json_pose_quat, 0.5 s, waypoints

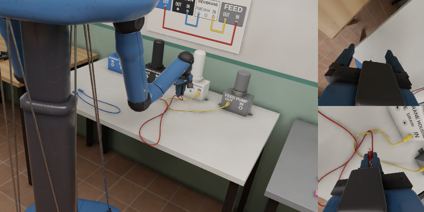R 457 -441 892, 31 1 -95, 58 -80 18, 13. L 536 320 886, 13 -7 -99, 29 -95 11, 94. Base. Camera -1014 -411 1593, 88 4 -48, 10 -99 10
{"right": {"position": [0.457, -0.441, 0.892], "rotation": [0.045, 0.936, 0.316, 0.152], "gripper": 0.013}, "left": {"position": [0.536, 0.320, 0.886], "rotation": [0.044, 0.986, 0.148, 0.060], "gripper": 0.094}, "base": [0.000, 0.000, 0.000]}

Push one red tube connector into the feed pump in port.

{"right": {"position": [0.425, -0.556, 0.889], "rotation": [0.062, 0.974, 0.120, 0.179], "gripper": 0.000}}
